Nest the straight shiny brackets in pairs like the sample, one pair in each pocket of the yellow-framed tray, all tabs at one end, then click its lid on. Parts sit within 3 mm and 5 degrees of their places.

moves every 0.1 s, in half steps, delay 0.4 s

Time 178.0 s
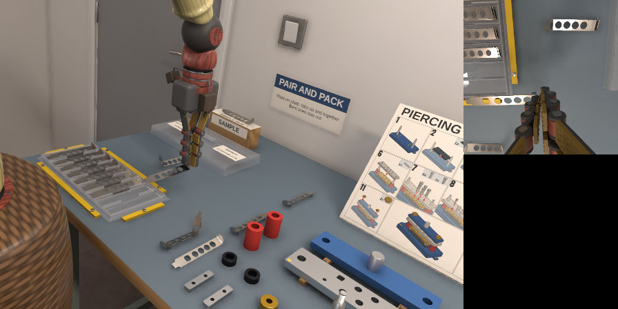C524 R489595453501600500567499574000e442445404

hold
hold
hold
hold
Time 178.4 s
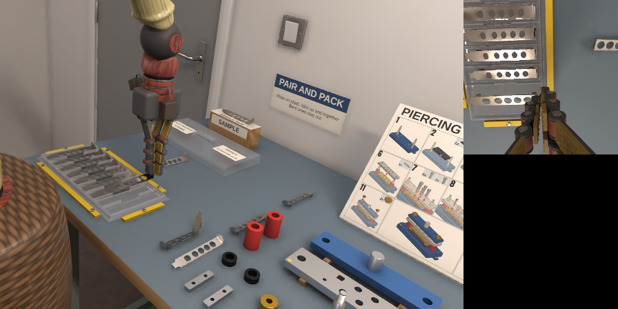C524 R472600448501600500567500574000e436444403

hold
hold
R502498498
hold
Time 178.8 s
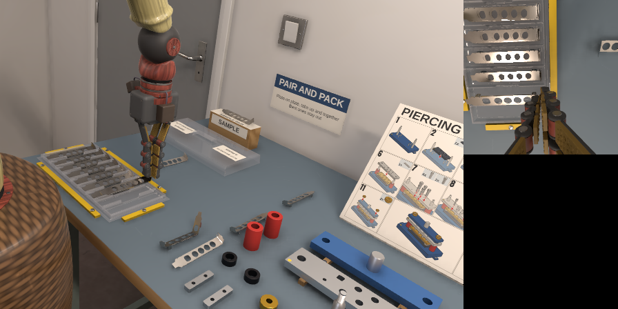C524 R471601447500600500567500574000e437444403

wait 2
R500508496502500498500
R500518496504500498500
R500522498504500500500
R500518498504500500500
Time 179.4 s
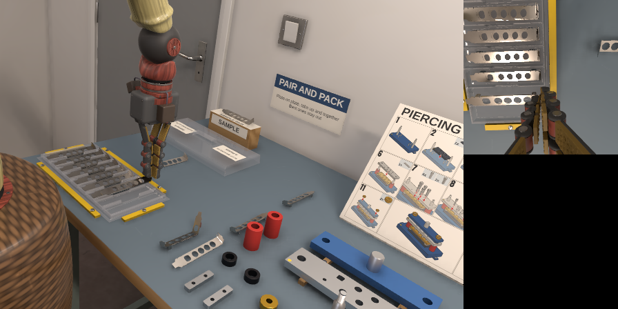C524 R472602447500600500567500574000e437444403

R500512498
R500506496502500500510
R500500498500500500507
hold
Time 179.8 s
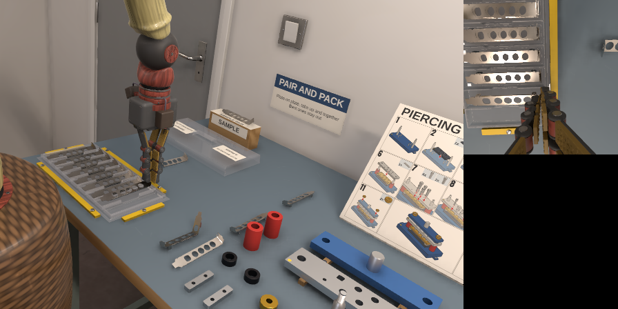C524 R472605447501600501567499574000e438446404

hold
hold
hold
hold
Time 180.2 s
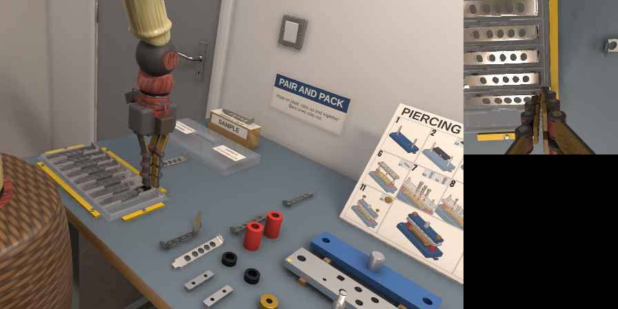C524 R472607447501600503567498574000e439447405

hold
R500484496
R502468496500496500500
R510454492500482500500
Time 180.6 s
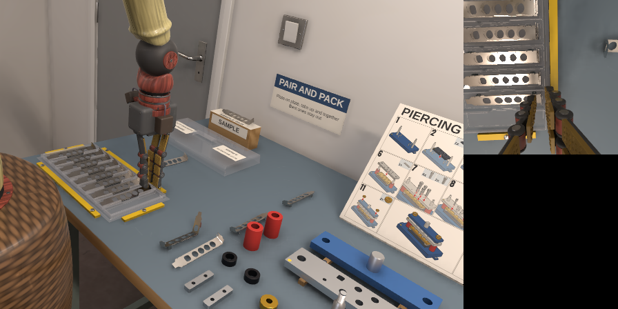C524 R472607447501600502567498574013e439447405

R522450484500462500500
R538466478500434500500
R550486470500412500500
R554496466498400500500
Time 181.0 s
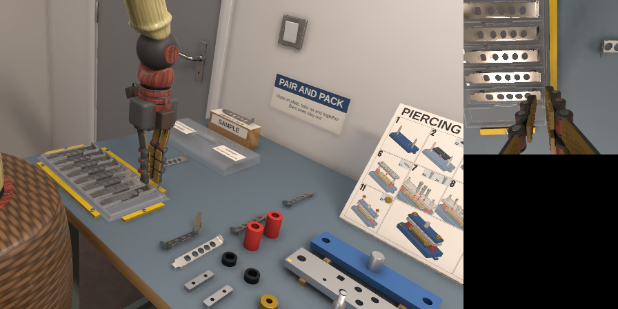C524 R472603447501600502565498576013e438445403

R558496465498396500500
R556496465498396498500
R556498465498394498500
R556498463498392498500
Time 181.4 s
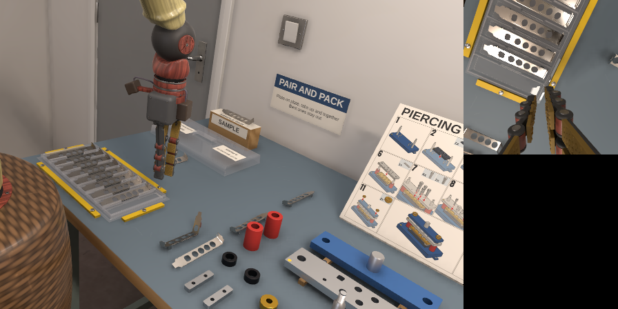C524 R480598442499600503518498598013e438443398

R560496463500392498500
R560496463500390498500
R558498463500390498500
R558498463498390498500
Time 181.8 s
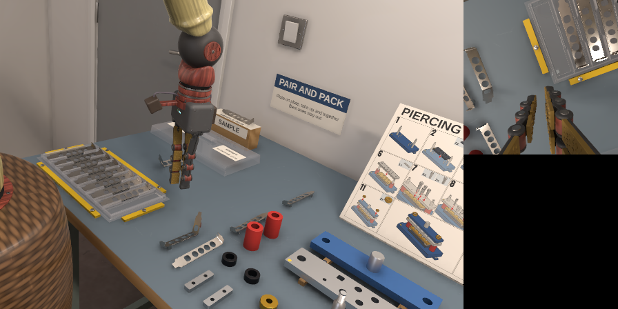C524 R493598435498600501443498582013e444444396

R558498463498390498500
R558496465500392498500
R556498467502396498500
R544496474500416498500
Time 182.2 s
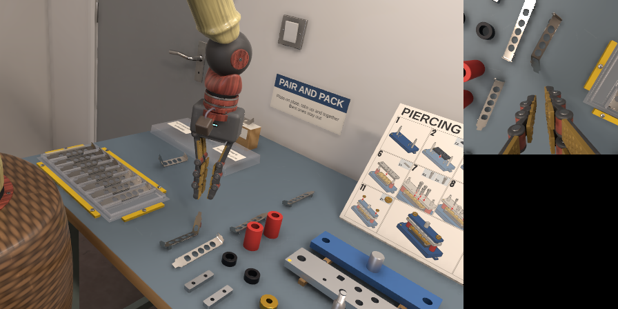C524 R506598427498600501401498515013e451445394

R528498482500444498500
R512496490500470498500
hold
hold
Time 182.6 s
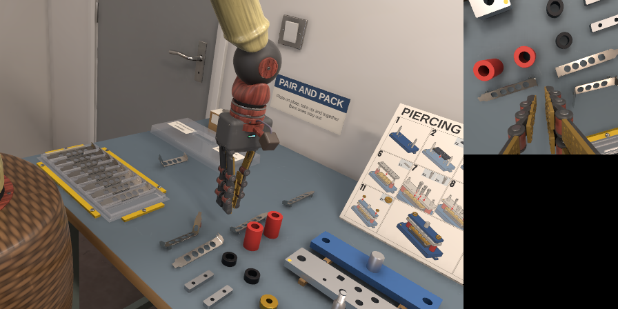C524 R518598420499600501419500441013e457448391

hold
hold
hold
hold
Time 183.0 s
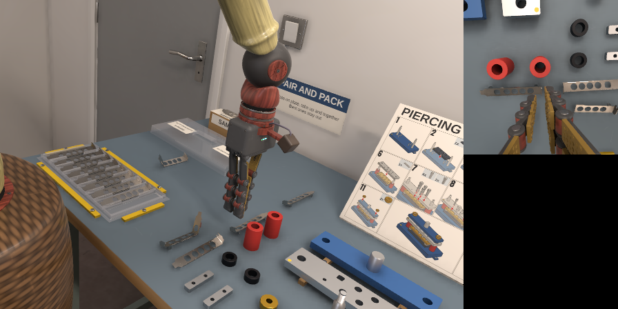C524 R521597418500600500432500426013e459448390

R496498500
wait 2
R498514500
R498532498
R498542498
